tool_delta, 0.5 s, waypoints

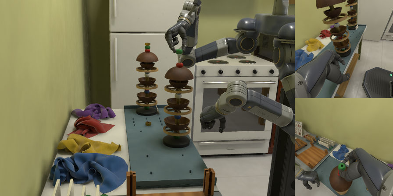R 132 179 1324, 18 82 -54, -95 0 -32, 12, tips 15 29 124, 15 66 125, 7 45 63, -10 42 56, -22 42 51. L 270 461 1166, 26 91 34, 79 0 -62, 19, tips 15 -23 125, 16 -71 125, 6 -43 74, -10 -40 66, -22 -39 60. Base. Camera 601, 0 28 96, 100 -1 0

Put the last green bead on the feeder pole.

R500499509500500500488t501514496i502486496m500500500r499499501l501499501 L500500500500500500499t500500500i500500500m500500500r500500500l500500500
